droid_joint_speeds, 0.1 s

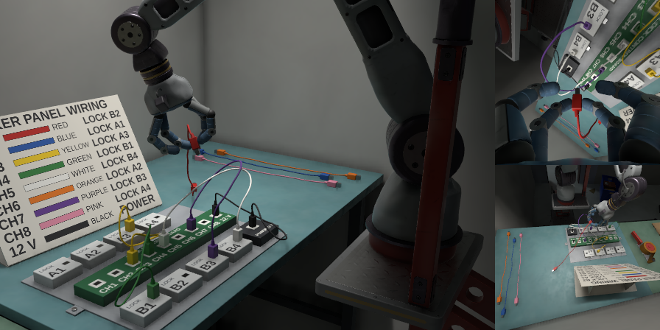R joints -21 23 103 -11 76 -7, 717 114 216, -27 -31 -91, 78 49 -40, 46, tips 18 -30 130, 18 32 130, -18 12 145, -18 -15 145. Torso joints 391. Base. Camera 50 986 533, 50 -81 -31, -85 -53 1

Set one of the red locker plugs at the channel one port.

[-0.57, 0.33, -0.20, -0.19, -0.17, 1.39, 0.63, 0.000, 0.000, 0.000, 0.000, 0.000, 0.000, 0.000, 0.000, 0.000, 0.000, 0.000, 0.000, 0.000, 0.000, 0.000, 0.00]
